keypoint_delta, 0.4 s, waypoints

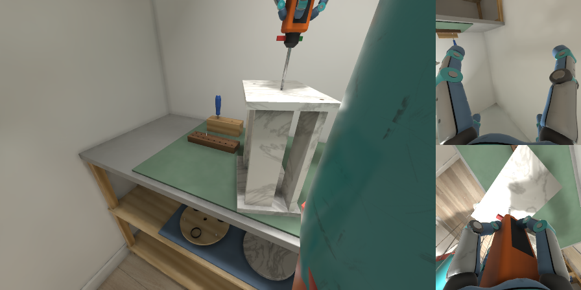R 153 -64 404, -2 100 0, 98 2 -19, 35, tips 0 -23 122, 26 0 122, 0 26 122, -22 0 122. L -468 170 -191, -22 2 97, -73 66 -18, 126, tips 0 86 115, 86 0 115, 0 -86 115, -86 0 115. Base. Head -55 30. Camera 403, 0 50 87, 100 0 0

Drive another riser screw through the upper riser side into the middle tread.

R500515503516500496488499501t500537471i451500455m500452454r546500454 L500499502501501500501501500t500500500i500500500m500500500r500500501
